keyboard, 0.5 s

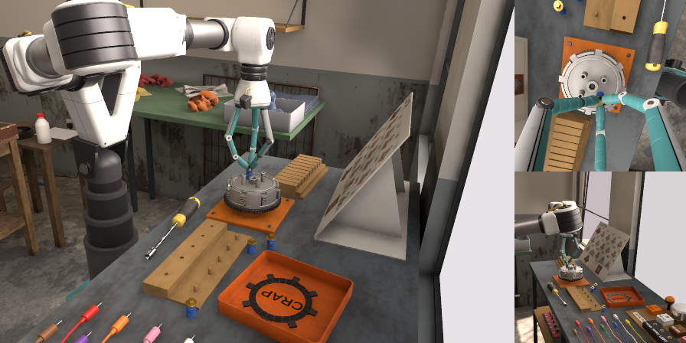R -2 367 892, 0 100 0, -76 0 65, 6, tips 0 -8 198, 9 5 198, -8 6 198. Base. Camera 482, 2 40 92, 100 -4 0

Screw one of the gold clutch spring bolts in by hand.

> s1 e64 x6
